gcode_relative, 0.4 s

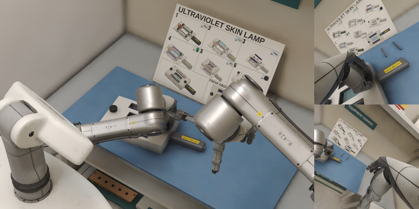R 488 -172 367, 0 0 -100, 100 0 0, 104, tips 9 -10 133, 25 112 135, 7 113 135, -11 113 131. L 699 148 73, -1 0 -100, -97 -25 1, 25, tips 16 -33 134, 26 -74 135, 7 -74 135, -11 -43 71. Base. Camera -280 -513 1315, 58 42 -70, 60 -80 2

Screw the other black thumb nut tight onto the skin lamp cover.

T1 G91 G1 X-0.5 Y1.3 Z0.4
T2 G91 G1 X-0.1 Y1.6 Z-0.6 A-0.3 B0.1 C-49.0 S5.0
T2 M100 (thumb) 2.2 -15.2 -4.4
T2 M100 (index) -1.2 7.2 -2.2
T2 M100 (middle) -0.3 7.0 -2.0
T2 M100 (ring) 0.0 0.0 -4.4
